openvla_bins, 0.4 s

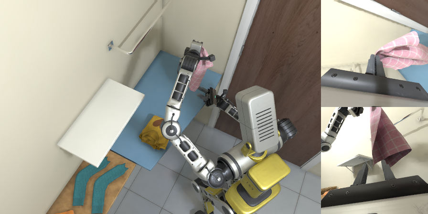R 223 -89 1646, -78 -35 -51, 6 -86 50, 39. L 182 -292 1375, 29 -53 80, -15 80 58, 2. Base. Camera 1554, 0 -50 -86

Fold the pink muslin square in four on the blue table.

106 118 115 127 124 130 75 128 128 128 128 128 128 0 128 128 128
